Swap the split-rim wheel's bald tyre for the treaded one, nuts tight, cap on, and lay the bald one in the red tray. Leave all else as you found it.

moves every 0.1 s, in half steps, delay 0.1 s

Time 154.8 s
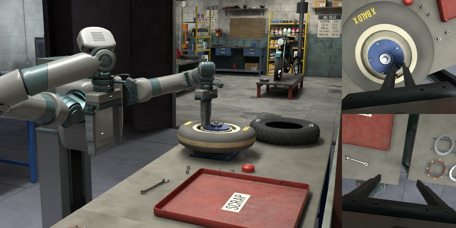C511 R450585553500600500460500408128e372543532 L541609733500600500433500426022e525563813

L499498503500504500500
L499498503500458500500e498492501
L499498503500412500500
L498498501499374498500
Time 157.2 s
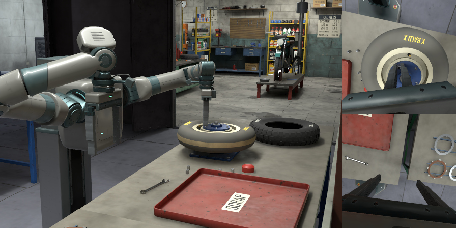C511 R450585553500600500460500408128e372543532 L541608733500600500500500600012e524557814

hold
hold
hold
L498486501500508500500e499486498
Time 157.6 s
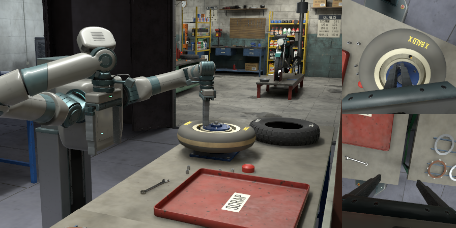C511 R450585553500600500460500408128e372543532 L541608733500600500489500599012e524557814

L497472499500516500500e502482495
L493456490500530500500
L484448477500540500500
L470458450500546500500
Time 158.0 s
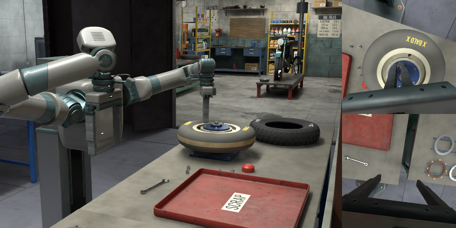C511 R450585553500600500460500408128e372543532 L541604732500600500499500600012e524555814

L457472423500550500500
L447488404500550500500
L442496395500552500500
L441498393500552500500e559468396
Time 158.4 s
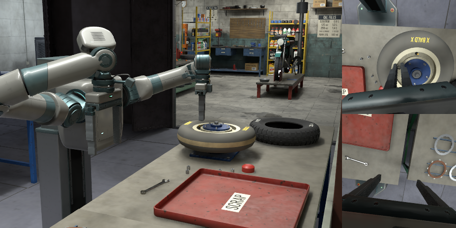C511 R450585553500600500460500408128e372543532 L534599720500600500525500597012e530550805

L439498394498552501500e553466392
L439498394498552501500
L440498396498550501500
L441498393498550501500
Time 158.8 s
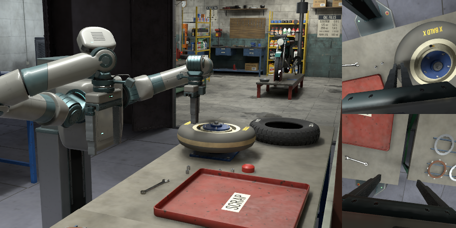C511 R450585553500600500460500408128e372543532 L525599703500600501552499586012e539545788

L442500395498550501500
L441500393498550501500
L440504396498552501500
L441516398498552501500e522498366
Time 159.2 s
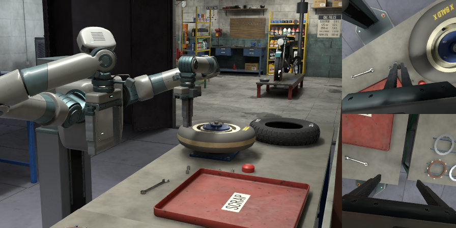C511 R450585552500600500460500408128e372543532 L516599686500600500573500568012e546542767

L443530401498552501500e517508370
L451552413498550501500
L458574427498550501500
L469594448498552501500
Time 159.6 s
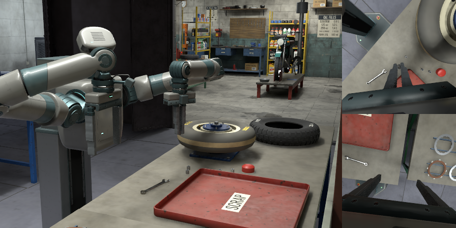C511 R450585552500600500460500408128e372543532 L508605670500600501589500545012e549542746

L479608468497552499500
L488616486497552499500
L493618495497550499500
L497612499500550500500e509586491
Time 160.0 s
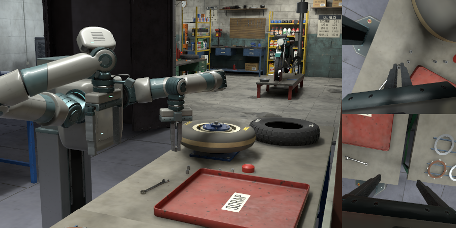C511 R450585552500600500460500408128e372543532 L505622665500600500598500518012e551554736

L498602501500550500500e504574495
Re500498500 L499584503500544500500e503558496
L497564504500534500500
L499544503497522499500
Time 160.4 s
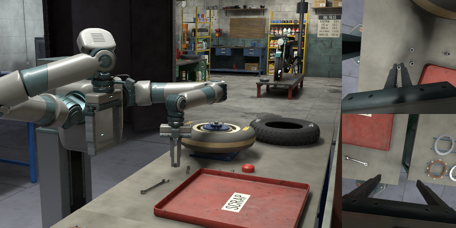C511 R450585552500600500460500408128e372543532 L504638664500600501600500492012e552567734

L497536504
L499522503
hold
L501502502500500500500
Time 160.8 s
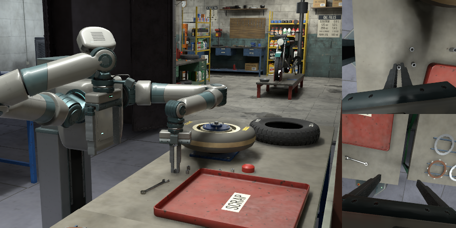C511 R450585552500600500460500408128e372542532 L504643665500600500599500485012e552571735

hold
hold
hold
L498500501500500500510
hold
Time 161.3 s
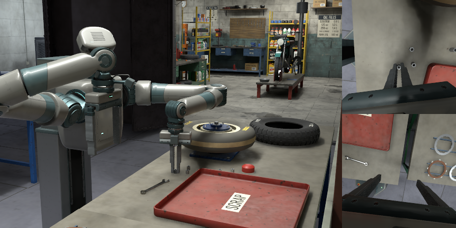C511 R450585552500600500460500408128e372542532 L504644665500600500599500485012e552572735

hold
hold
L499488503500504500500
L499470503500512500500
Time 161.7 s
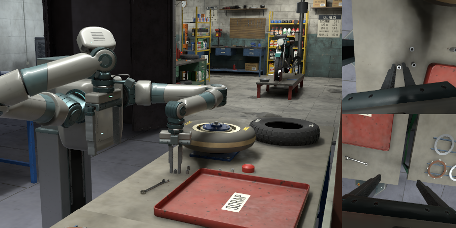C511 R450585552500600500460500408128e372542532 L504644664500600500599500485022e552572735

L499444503500522500500
L499418503500534500500
L499398503500544500500
L499384503500550500500
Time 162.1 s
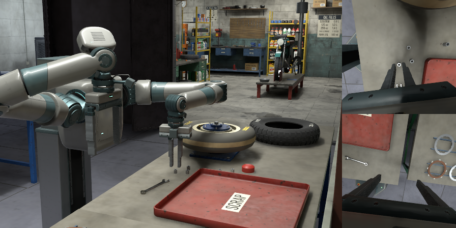C511 R450585552500600500460500408128e372542532 L504635665500600500596500473022e552567735

L499378503500552500500
L501374506500552500500e490422507
L508376516500550500500e489422522
L518382531500550500500e490434541
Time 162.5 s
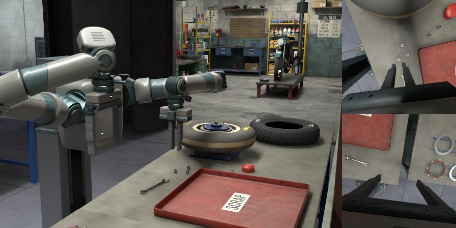C511 R450585552500600500460500408128e372542532 L505616665500600500585500447022e551555735

L533398551500550500500
L545418571500552500500
L558444587500552500500
L565466597500552500500e492516616
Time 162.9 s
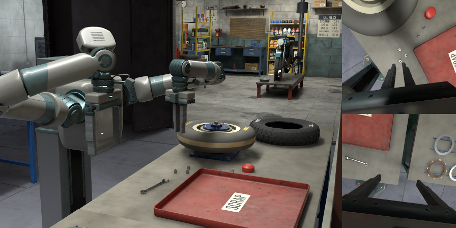C511 R450585552500600500460500408128e372542532 L510600672500600499567500426022e550547744

L569484604502552499500e483508630
L570494606502550499500e477510631
L570498606502550499540e473520628
L570502606502552499540e466516627
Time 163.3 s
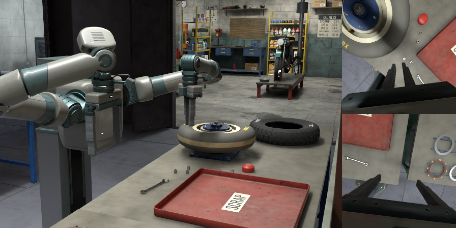C511 R450585552500600500460500408128e372543532 L521597688500600500544500410025e548548764

L572502607502552499530e460514624
L572504607500552500500e454516617
L571504605500552500500
L571504605500552500500
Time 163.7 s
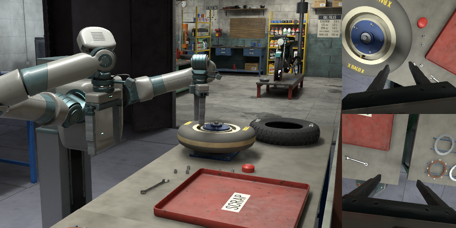C511 R450585553500600500460500408128e372543532 L533598704499600500517500401070e542551784

L570504606501552497500
L570504606501552497500
L569504604501552497500
L566504599502550499500
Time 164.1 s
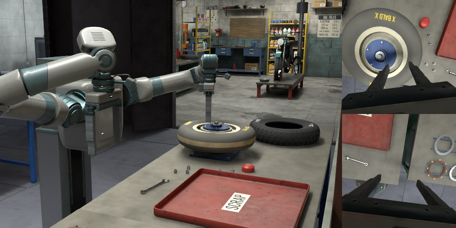C511 R450585553500600500460500408128e372543532 L544599721500600499489499401070e535557800

L557502586502546499500e465516549
L543502568502540499500e471510540
L528500546502530499500
L515500526
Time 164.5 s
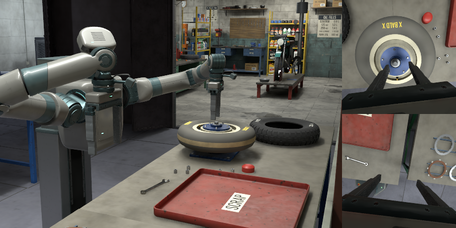C511 R450585553500600500460500408128e372543532 L553599734499600500465499406070e528560809

hold
hold
hold
hold
L498512501499500498500
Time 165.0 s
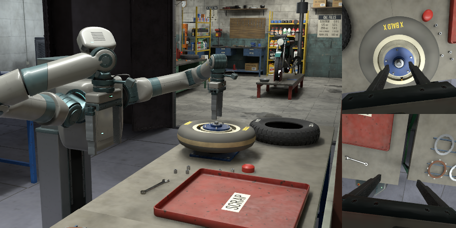C511 R450585553500600500460500408128e372543532 L554600736500600500460500408070e527560811

L498526501
L496540502
L496546502
L498542501
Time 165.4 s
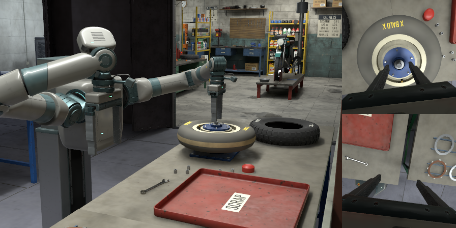C511 R450585553500600500460500408128e372543532 L554604736500600500460500408070e526562811

L498534501
L498520501
L497510499
hold
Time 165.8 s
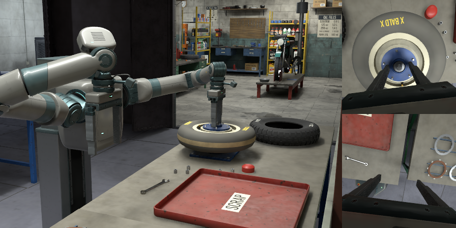C511 R450585553500600500460500408128e372543532 L554609736500600500460500408070e526564813

hold
L498498501500500500460
L498498501500500500460
L498498501500500500460
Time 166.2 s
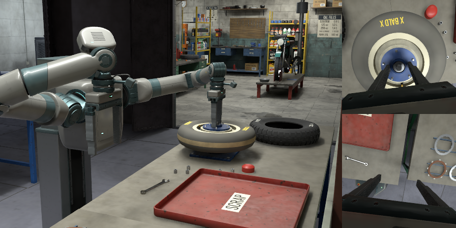C511 R450585553500600500460500408128e372543532 L554609736500600500460500408055e526564813

L498498501499500498490
L498498501499500498490
L498498501500500500490
L498498501500500500500
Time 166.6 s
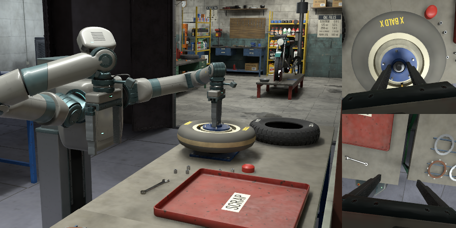C511 R450585553500600500460500408128e372543532 L554609736501600500460500408056e526564813

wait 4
L498484501500498500500
L498468501500496500500
L498450501500494500500
L500440504500494500500
L506436529500492500500
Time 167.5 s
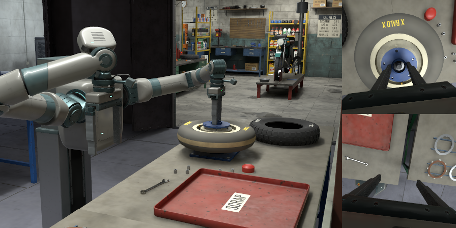C511 R450585553500600500460500408128e372543532 L554605736500600500462500408056e526563812

L515440560500492500500
L525458597500492500500e455492548
L533480622500492500500
L537496638500490500500
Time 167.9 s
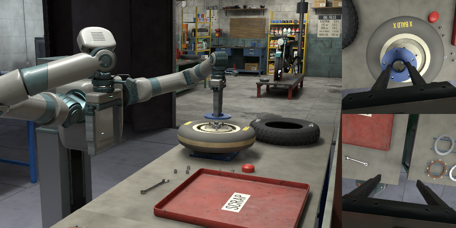C511 R450585553500600500460500408128e372543532 L557597745500600500466500406056e523561815

L539502644500490500500
L539504646502492499500
L540506646501492497500
L538508645501492497500
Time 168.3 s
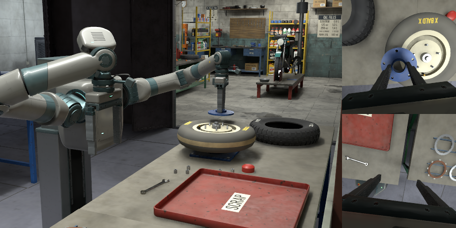C511 R450585553500600500460500408128e372543532 L564597767500600499470499405056e513563825

L539514644502490499500
L536530637502490499500
L535550626502492499500
L527572601502492499500
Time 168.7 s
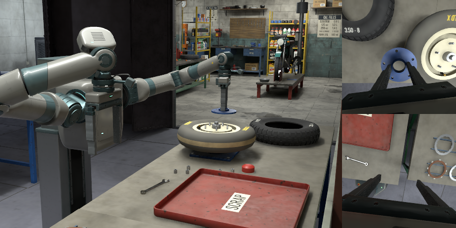C511 R450585553500600500460500408128e372543532 L570601789500600499475499403056e505566831

L521590577502492499500
L513604547502492499500
L506612526502492499500
L501616511502492499500
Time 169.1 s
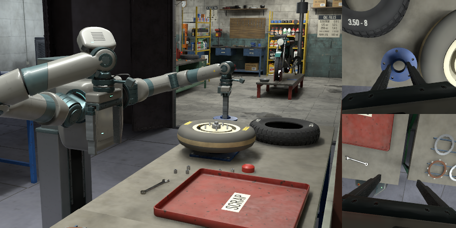C511 R450585553500600500460500408128e372543532 L574615801500600499479499402056e499568835

L499616503499492498500
L498604501499492498500
L498588501499490498500
L497566499
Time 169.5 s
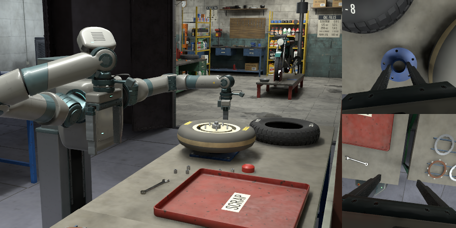C511 R450585553500600500460500408128e372543532 L574634802500600500484500401056e496570836

L497548499500494500500
L497528499
hold
hold
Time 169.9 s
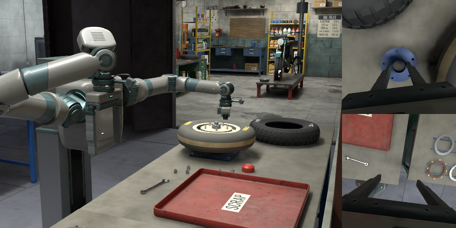C511 R450585553500600500460500408128e372542532 L574642802500600500487500401056e496571837

hold
L498496501
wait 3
L497498499500500500514
hold
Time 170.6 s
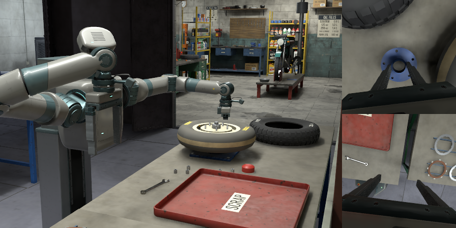C511 R450585553500600500460500408128e372542532 L574642802500600500487500401058e496571837

R498498501500500500490
R507500514 L498482501
R520502530502498499500e526486498 L498458501
R539504559506496499500e549480495 L498422501
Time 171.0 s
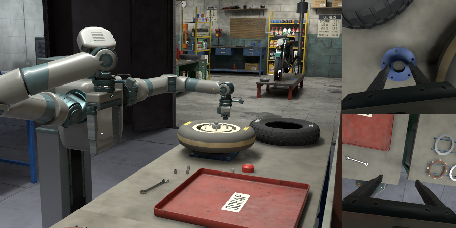C511 R451585554500600500460500408118e372542532 L574641802500600500487500401070e496571837

R556506584508494498500e571466498 L497392499
R571506605510494497500e585446504 L497368499
R579506617510494497500e596432512 L497358499
R582506622512494496500e602426520 L494352496498500501500
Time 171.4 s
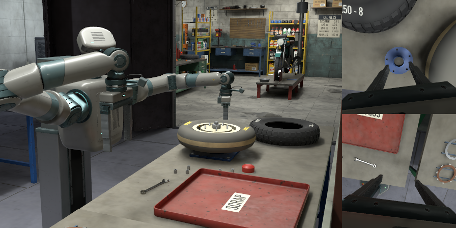C511 R460586566500600504463503407118e381537531 L574624802501600500487500401070e496569836

R584508626513494498500e608428523 L491352491494500501540
R586508625512494496500e616434529 L479364472484500504540
R586508625513494495500e618440534 L468380454473502505531
R586508625513494495500e618446539 L456416435462502506500
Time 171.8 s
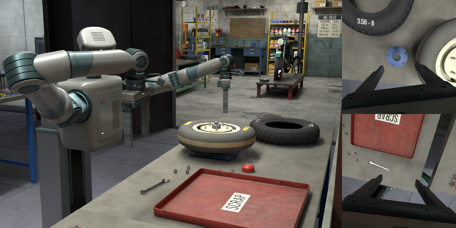C511 R474587586501600509466508406118e398525535 L572602800500600495487495401118e500567834

R584506626513492495500e621452544 L449452423456504507500
R584508626513492495500e621458548 L447494413452504507500
R586506625512494496500e623466552 L449524409454502507500
R586508625513494495500e621472557 L459544420464502505500
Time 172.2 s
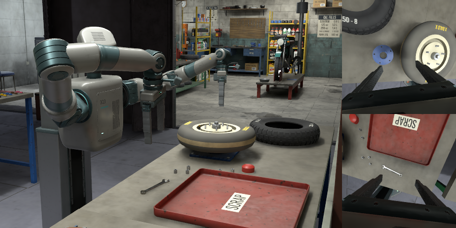C511 R487588605502599515470515406118e417517541 L565595788497596472486472405118e497566836

R588506624513494495500e621478562 L471550438477500503500
R588506624512494494500e618484565 L483540462487500502500
R585506623511494495500e616490569
R585506623511494495500e613496573
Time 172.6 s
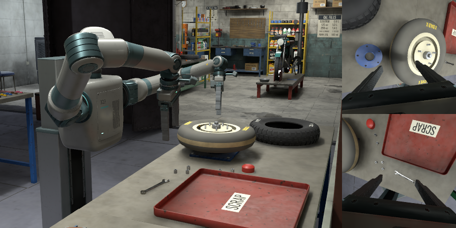C511 R501590625502598521473521406118e436512551 L561602779495592460486460409118e491567839

R585506623511494495500e611500576
R588506624512494494500e607506578 L496498497
R588506624512494494500e604510582
R587506622512494494500e601518583
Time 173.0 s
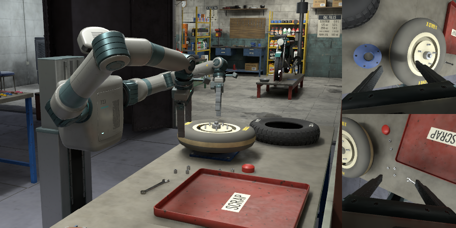C511 R515591644504596527477527406118e454511563 L561603778494591460486459410118e491567839

R585506623512494494500e596520588
R585506623511494495500e593526590
R585506623511494495500e588528594
R585506623511494495500e585534596
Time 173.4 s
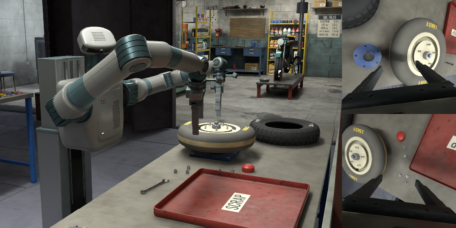C511 R527592661504595532480532407118e469514576 L561603778494591460486460410118e491567839

R585508623512494494500e581538598
R578520618511494495500e576544596
R569536609511496495500e569550591
R549550587
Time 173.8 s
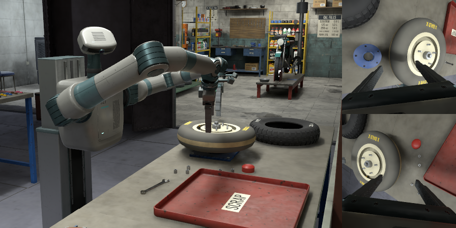C511 R542594683505592538485538409118e482519591 L561603778494591460486460410118e491567839

R532554562
R515540535
R505522515501500497500
hold
